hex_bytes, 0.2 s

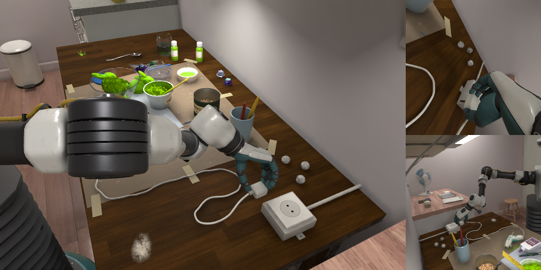R 148 581 491, 18 91 -38, 90 0 43, 32, tips 16 22 124, 21 69 125, 4 70 125, -13 67 122, -28 66 109. Camera 662, 1 65 76, 100 -1 0

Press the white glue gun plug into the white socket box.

6F68B17E680A806819D1A800800800800800800800800800800800800800800800
